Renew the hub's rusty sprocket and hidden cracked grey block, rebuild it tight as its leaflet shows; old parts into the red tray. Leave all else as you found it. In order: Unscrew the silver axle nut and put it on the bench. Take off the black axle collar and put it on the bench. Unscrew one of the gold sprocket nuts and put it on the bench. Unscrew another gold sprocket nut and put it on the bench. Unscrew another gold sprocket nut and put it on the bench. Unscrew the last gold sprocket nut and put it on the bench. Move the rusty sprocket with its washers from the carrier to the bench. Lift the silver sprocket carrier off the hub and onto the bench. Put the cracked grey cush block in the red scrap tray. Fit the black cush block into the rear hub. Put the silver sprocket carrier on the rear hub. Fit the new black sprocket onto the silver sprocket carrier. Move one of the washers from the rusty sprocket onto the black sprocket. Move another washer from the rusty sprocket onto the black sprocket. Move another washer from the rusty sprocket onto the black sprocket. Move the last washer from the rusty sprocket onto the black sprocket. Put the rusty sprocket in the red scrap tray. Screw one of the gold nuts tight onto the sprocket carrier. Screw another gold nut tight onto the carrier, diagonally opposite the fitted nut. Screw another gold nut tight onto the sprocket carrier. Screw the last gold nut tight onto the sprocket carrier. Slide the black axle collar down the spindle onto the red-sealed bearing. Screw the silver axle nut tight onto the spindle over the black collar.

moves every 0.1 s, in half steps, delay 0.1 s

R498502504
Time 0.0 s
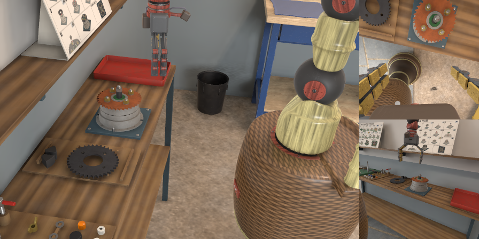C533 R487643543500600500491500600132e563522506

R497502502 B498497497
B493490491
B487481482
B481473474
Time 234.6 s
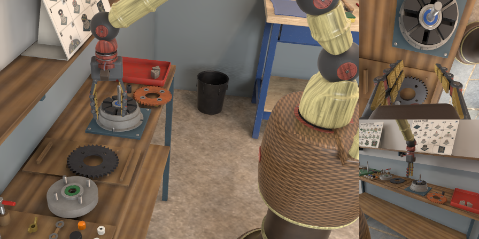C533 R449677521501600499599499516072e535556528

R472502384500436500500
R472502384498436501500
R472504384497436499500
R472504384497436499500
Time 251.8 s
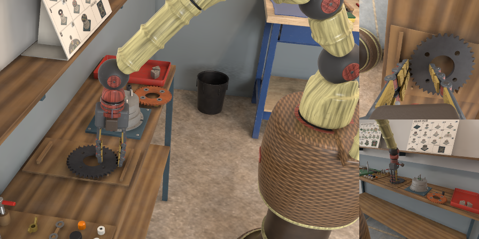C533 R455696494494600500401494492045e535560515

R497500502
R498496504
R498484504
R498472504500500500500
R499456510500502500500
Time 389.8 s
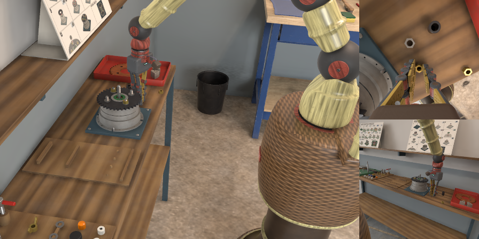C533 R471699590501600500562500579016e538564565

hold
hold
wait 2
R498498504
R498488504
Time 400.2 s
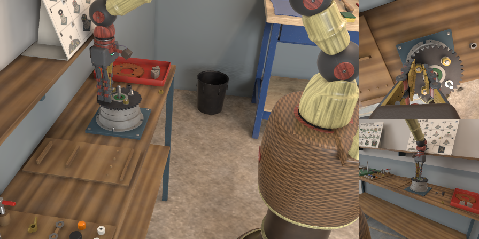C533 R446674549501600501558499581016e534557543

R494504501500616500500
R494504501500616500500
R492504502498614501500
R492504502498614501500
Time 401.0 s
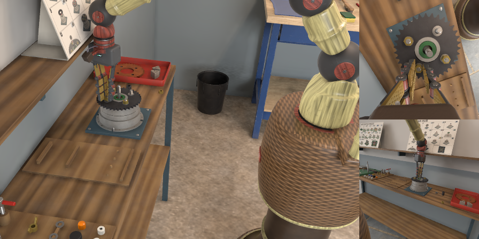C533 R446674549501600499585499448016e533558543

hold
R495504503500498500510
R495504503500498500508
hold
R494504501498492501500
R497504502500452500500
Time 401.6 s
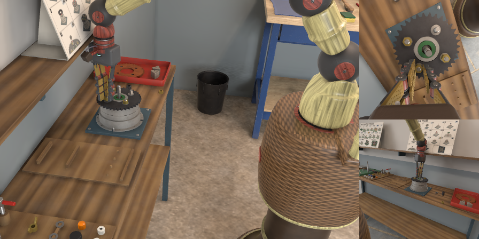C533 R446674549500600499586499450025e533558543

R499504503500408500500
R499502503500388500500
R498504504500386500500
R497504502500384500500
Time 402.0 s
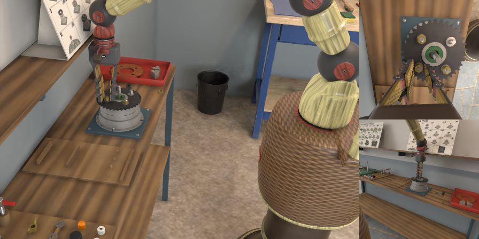C533 R446674549500600500597500523024e534557543

R497506502499384498500
R498504504499386498500
R496504505500386500500
R496504505500384500500
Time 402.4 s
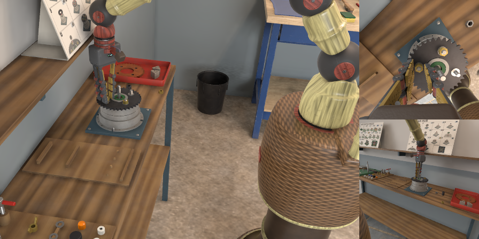C533 R446674549500600499554500584024e534557543

R498504504502384499500
R497504502500386500500
R495504503500386500500
R496506505500384500500
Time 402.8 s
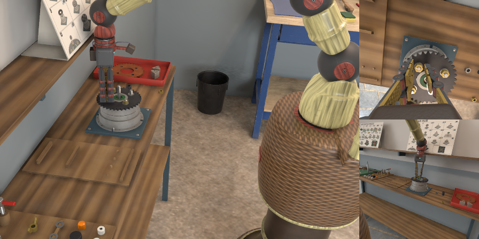C533 R446674549500600500471500596024e534557543

R495506503500384500500
R497504502500386500500
R497504502502386499500
R495504503502384499500
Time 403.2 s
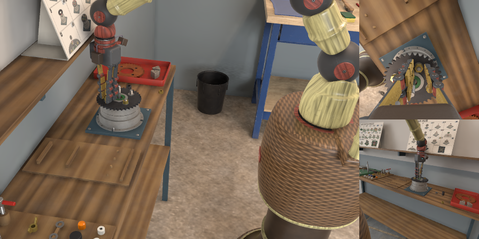C533 R446674549499600500408500539024e534557543

R495504503500392500487
R495504503499434498500
R497504502499476498500
R497504502500496500500
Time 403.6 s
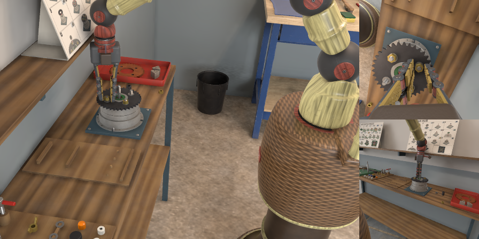C533 R446674549500600500402500478024e534557543

R497504502500510500500
R499504503500550500500
R499504503500592500500
R498504504499612498493
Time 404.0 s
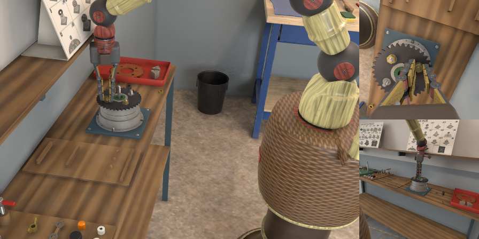C533 R446674549499600500400499502017e534557543

R499504503499616498504
R499504503499616498500
R499504503499616498500
R499504503499616498500
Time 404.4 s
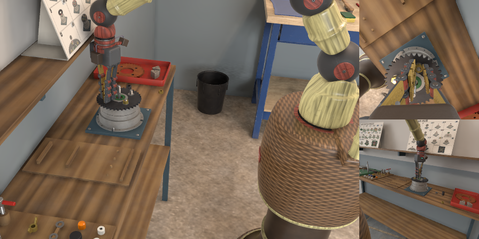C533 R446674549500600500446500584016e534557543

R498504501499616498500
R498504501499616498500
R498504501499616498500
R497504502500614500500
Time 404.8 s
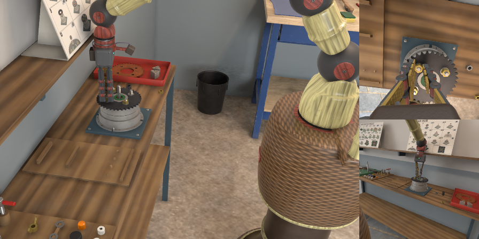C533 R446674549500600500519500598016e534557543

R497504502500614500500
R497504502498616501500
R494504501498616501500
R494504501499614498500
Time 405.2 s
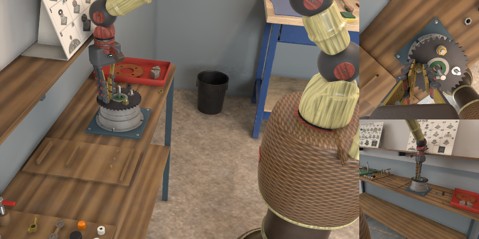C533 R446674549500600500587500549016e534557543

R494504501499614498500
R495504503500616500500
R495504503500608500500
R495504503500568500500
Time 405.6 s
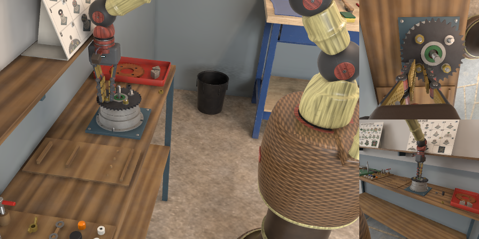C533 R446674549501600499594499466016e533558543

hold
R495504503
hold
R495504503500500500510
R495504503500500500508
hold
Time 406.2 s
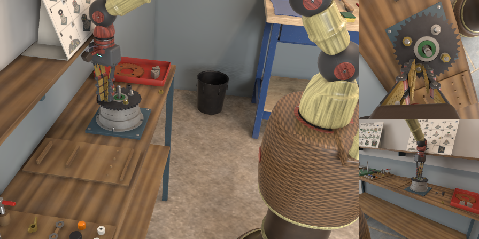C533 R446674549501600499585499448016e533558543

hold
R495504503500492500500
R497504502500452500500
R498504501500408500500
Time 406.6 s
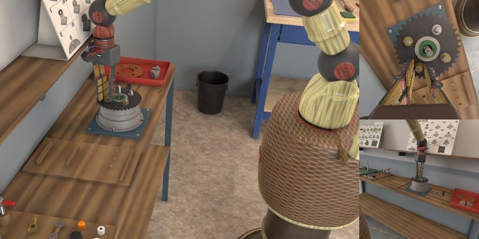C533 R446674549500600499589499454024e533558543

R498504501500388500500
R498504504500386500500
R498504504500386500500
R498504504502384499500
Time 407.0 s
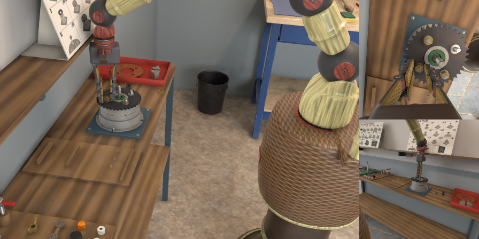C533 R446674549500600499594500534024e534557543

R498506504502384499500
R497506502499386498500
R498504504499386498500
R496504505500386500500
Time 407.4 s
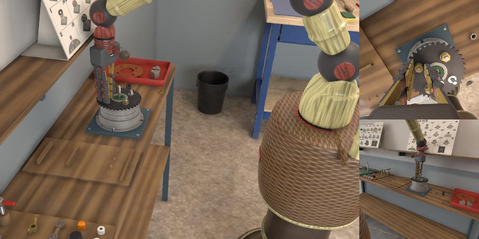C533 R446674549500600500535500594024e534557543

R496504505500384500500
R497504502500384500500
R497504502500386500500
R497504502502386499500
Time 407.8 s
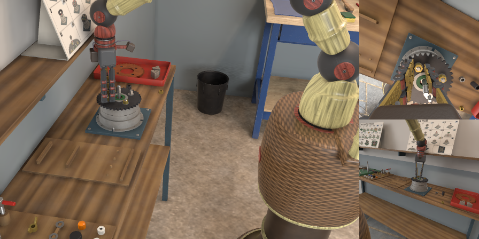C533 R446674549500600500451500587024e534557543

R495504503502384499500
R495504503500384500500
R495506503499386498500
R495504503499394498487
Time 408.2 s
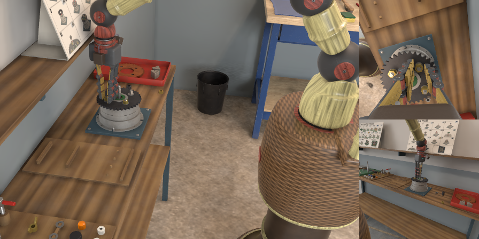C533 R446674549499600500402499518024e534557543

R495504503500432500500
hold
hold
R497504502500508500500
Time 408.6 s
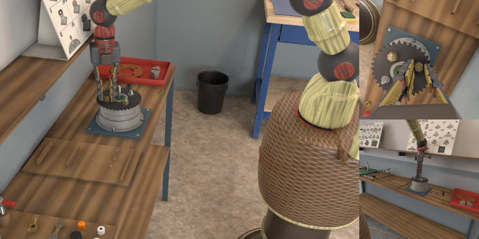C533 R446674549499600500402499478022e534557543

R497504502499548498500
R497506502499592498500
R497506502500612500500
R497506502500616500494
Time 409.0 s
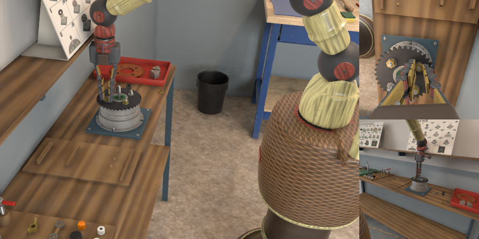C533 R446674549499600500406499534016e534557543

R497506502499616498500
R497504502499614498500
R497504502500614500500
R497504502500616500500
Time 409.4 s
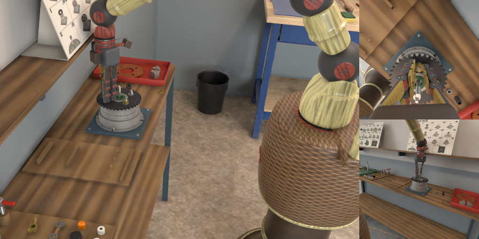C533 R446674549500600500455500589016e534557543

R497504502500616500500
R495504503500616500500
R495504503500616500500
R495504503500614500500
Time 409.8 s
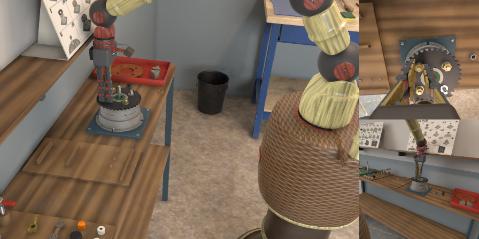C533 R446674549501600500540500592016e533557543

R495504503500614500500
R495504503500616500500
R495504503500616500500
R495504503500616500500
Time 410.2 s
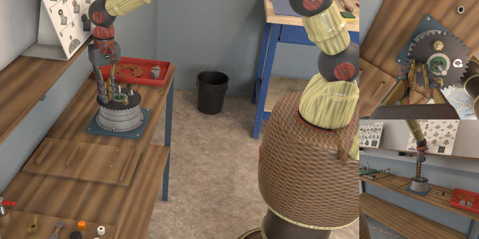C533 R446674549501600500596499529016e533558543

R496504505500616500500
R496504505500606500500
R498504504500566500500
R498504504500524500500
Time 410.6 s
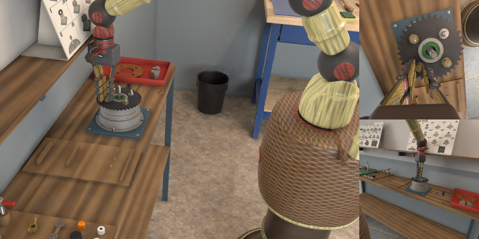C533 R446674549500600499588499452016e533558543

hold
hold
R498504504502498499510
R498504504502498499508
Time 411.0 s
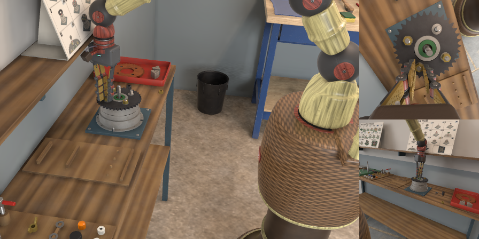C533 R446674549500600499585499447016e533558543

hold
R498504504500492500500
R498506501500452500500
R497506499499408498500
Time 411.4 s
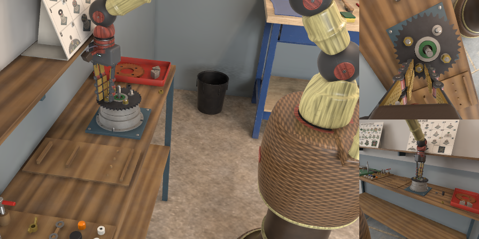C533 R446674549500600499589500454024e534557543

R496504500499388498500
R497504502500386500500
R498504504500386500500
R498504504500384500500
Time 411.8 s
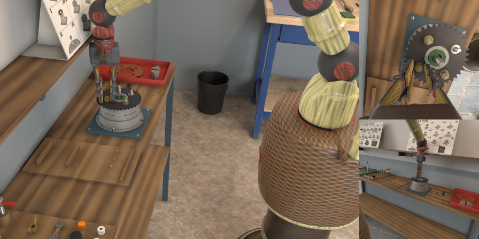C533 R446674549500600499594500534024e533557543

R498504504500384500500
R498504504502386499500
R498504504502386499500
R497506502500384500500
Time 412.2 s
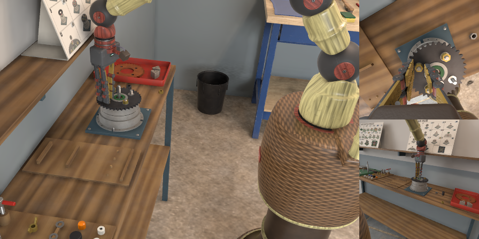C533 R446674549500600500535500594024e534557543

R496506505499384498500
R496504505499386498500
R495504503500386500500
R495504503500384500500
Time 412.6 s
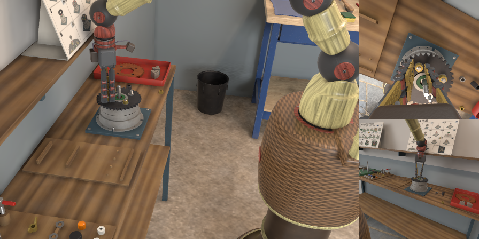C533 R446674549500600500442500581024e534557543

R497504502500384500500
R495504503500386500500
R495504503500386500500
R495504503500392500487
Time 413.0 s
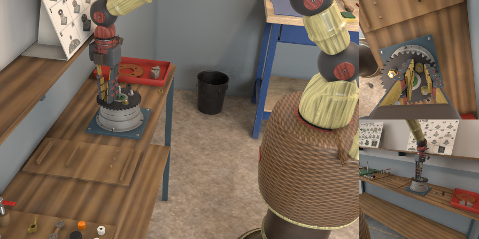C533 R446674549499600499400500508024e534557543

R497504502500432500500
hold
hold
R497504502502508499500
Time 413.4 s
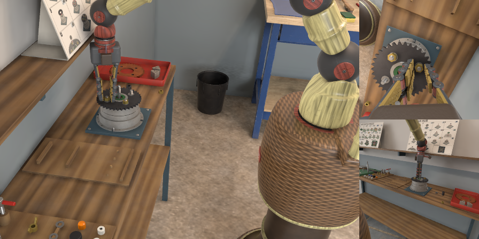C533 R446674549499600499402499478024e534557543

R497506502500548500500
R498506504499592498500
R500506504499612498500
R499506503499616498500
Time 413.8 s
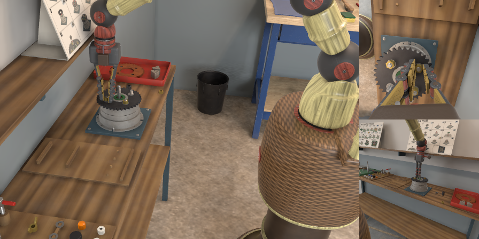C533 R446674549499600500403499524017e534557543

R499506503499616498494
R499506503499616498500
R501506502499616498500
R500506500499616498500
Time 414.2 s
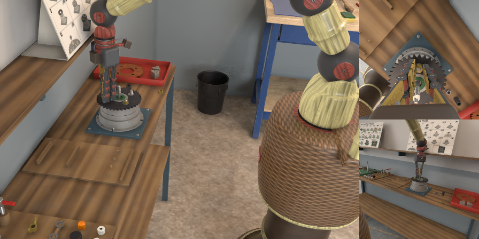C533 R446674549499600500455499589016e534557543

R498506501499616498500
R498504501499616498500
R498504501499616498500
R497504499499616498500
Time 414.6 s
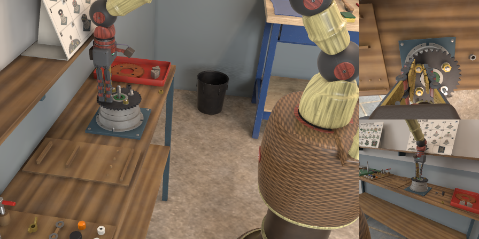C533 R446674549500600500540499592016e534557543

R496504500498616501500
R496504500498614501500
R494504501500614500500
R494504501499616498500
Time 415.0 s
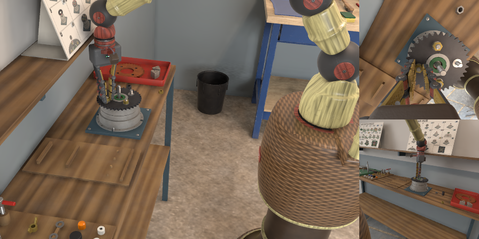C533 R446674549501600500596500529016e533557543

R494504501500616500500
R492504502500608500500
R492504502500566500500
R492504502498524501500
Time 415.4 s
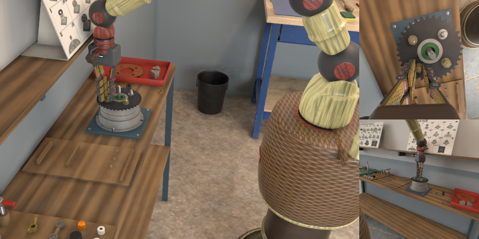C533 R446674549501600500587499451016e533558543

hold
hold
hold
R498504504500500500500
hold
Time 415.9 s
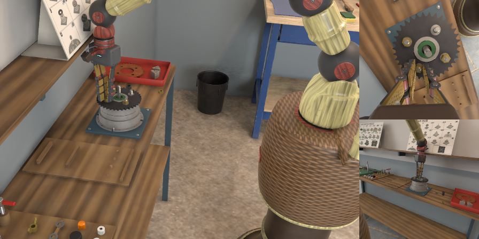C533 R446674549501600499585499447016e533558543

hold
hold
R495504503500498500510
R494504501500498500508
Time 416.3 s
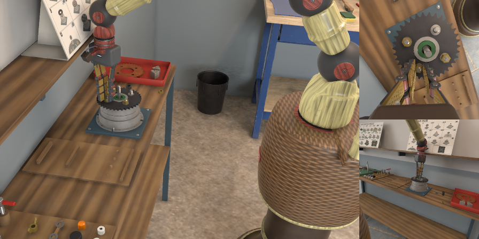C533 R446674549501600499585499447016e533558543

hold
R494504501500492500500
R494504501500452500500
R497504502500408500500
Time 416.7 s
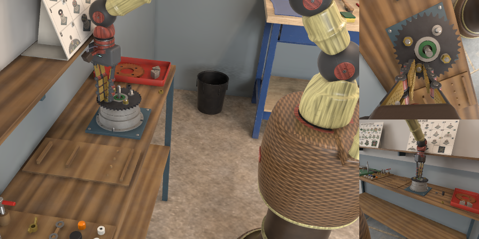C533 R446674549500600499592499461024e533558543

R499504503500388500500
R499504503500386500500
R499504503500386500500
R497504502500384500500
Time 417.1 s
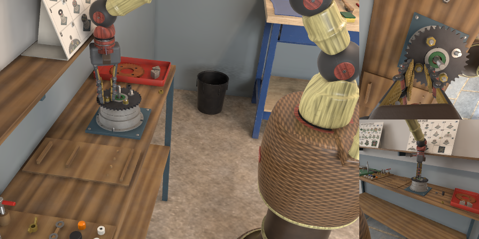C533 R446674549500600500590500544024e534557543

R497504502500384500500
R498506504502386499500
R498506504502386499500
R496504505499386498500
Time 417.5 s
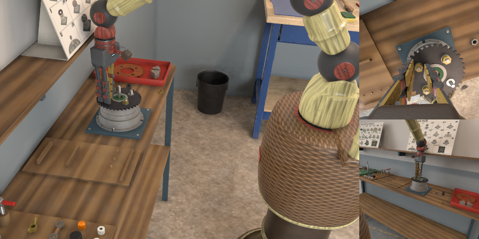C533 R446674549500600500525500597024e534557543

R496504505499386498500
R496504505500384500500
R495504503500384500500
R495502503500386500500
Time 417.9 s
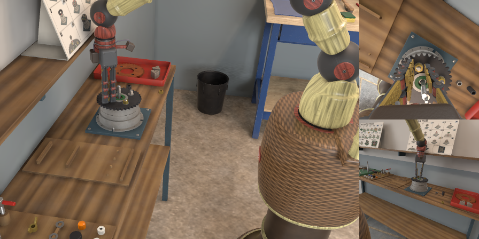C533 R446674549500600500442500581024e534557543

R495504503500386500500
R495504503500394500484
R495506503502432499500
R497504502
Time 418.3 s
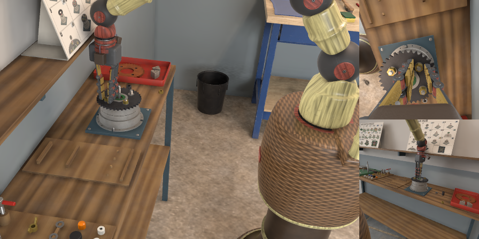C533 R446674549500600500403500523024e534557543

hold
hold
hold
hold
